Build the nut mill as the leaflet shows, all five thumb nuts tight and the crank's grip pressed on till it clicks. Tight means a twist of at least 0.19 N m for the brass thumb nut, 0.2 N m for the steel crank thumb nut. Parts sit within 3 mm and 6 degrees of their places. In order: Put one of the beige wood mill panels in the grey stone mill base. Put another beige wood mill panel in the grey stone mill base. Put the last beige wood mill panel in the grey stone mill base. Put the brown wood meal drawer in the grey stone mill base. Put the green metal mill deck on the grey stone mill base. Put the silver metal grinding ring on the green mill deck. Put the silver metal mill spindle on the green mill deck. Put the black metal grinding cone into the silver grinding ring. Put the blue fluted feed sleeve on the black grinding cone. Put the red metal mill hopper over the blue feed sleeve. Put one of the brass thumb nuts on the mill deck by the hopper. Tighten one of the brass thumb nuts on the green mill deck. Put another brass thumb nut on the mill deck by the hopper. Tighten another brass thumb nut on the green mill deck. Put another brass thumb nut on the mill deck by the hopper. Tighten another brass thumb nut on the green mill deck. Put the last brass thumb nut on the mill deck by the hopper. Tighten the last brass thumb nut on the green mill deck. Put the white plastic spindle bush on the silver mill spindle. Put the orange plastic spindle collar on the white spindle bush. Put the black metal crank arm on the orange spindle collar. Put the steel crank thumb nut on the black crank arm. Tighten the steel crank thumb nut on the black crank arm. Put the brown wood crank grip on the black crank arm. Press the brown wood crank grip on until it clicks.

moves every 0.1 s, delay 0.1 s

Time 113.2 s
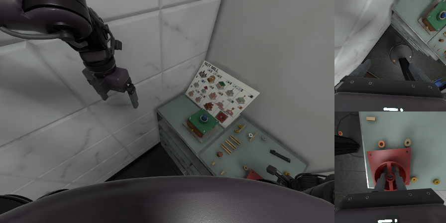C555 R614666251500600500571500570026e618546195 L459582313500600500596500470110e402499264

R472483547500501500500e520517536
R471482549e521516545
R470481548500501500500
R470481547
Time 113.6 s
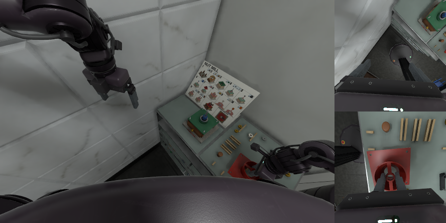C555 R602659272500600499572500569026e627552211 L459582313500600500596500470110e402499263

R471478547501501500500
R472475546501502500500
R473471544
R474467541500501500500
